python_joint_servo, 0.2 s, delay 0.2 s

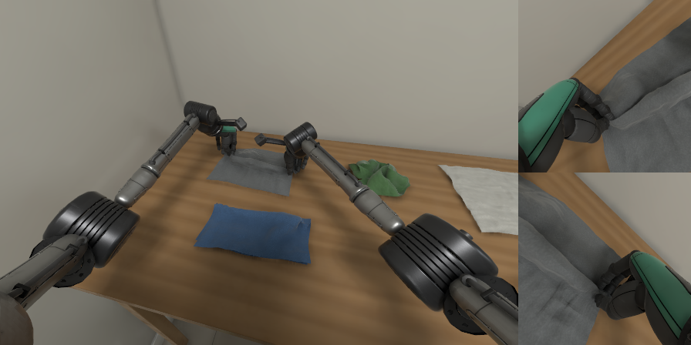R joints 64 -2 -48 48 16 -66 40, 682 -4 874, 1 -1 -100, 100 -1 1, 4, tips 16 38 123, 21 57 125, 4 58 125, -13 54 122, -28 55 109. L joints 60 19 -31 59 33 -67 6, 701 207 912, 1 0 -100, -99 15 -1, 0, tips 11 -47 121, 21 -51 125, 2 -55 126, -13 -47 122, -27 -49 109. Torso joints 273. Base. Head 9 35. Camera 127 13 1336, 75 12 -65, 15 -99 -1
right.servo_j([1.124, -0.028, -0.838, 0.845, 0.275, -1.146, 0.696])
right.gripper.move(0.004)
right.move_thumb(0.016, 0.038, 0.123)
right.move_index(0.021, 0.057, 0.125)
right.move_middle(0.004, 0.058, 0.125)
right.move_ring(-0.013, 0.054, 0.122)
right.move_little(-0.028, 0.055, 0.109)
left.servo_j([1.053, 0.338, -0.546, 1.029, 0.577, -1.161, 0.113])
left.gripper.move(0.000)
left.move_thumb(0.011, -0.047, 0.121)
left.move_index(0.021, -0.051, 0.125)
left.move_middle(0.002, -0.055, 0.126)
left.move_ring(-0.013, -0.047, 0.122)
left.move_little(-0.027, -0.049, 0.109)
torso.move(0.273)
base.move(0.000, 0.000, 0.000)
head.move(0.150, 0.618)

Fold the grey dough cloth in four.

right.servo_j([1.121, -0.028, -0.839, 0.846, 0.276, -1.150, 0.697])
right.gripper.move(0.000)
right.move_thumb(0.018, 0.057, 0.116)
right.move_index(0.021, 0.045, 0.121)
right.move_middle(0.004, 0.052, 0.123)
right.move_ring(-0.013, 0.052, 0.122)
right.move_little(-0.028, 0.054, 0.109)
left.servo_j([1.054, 0.337, -0.546, 1.027, 0.577, -1.160, 0.113])
left.move_thumb(0.019, -0.072, 0.107)
left.move_index(0.019, -0.034, 0.117)
left.move_middle(0.005, -0.043, 0.120)
head.move(0.150, 0.619)
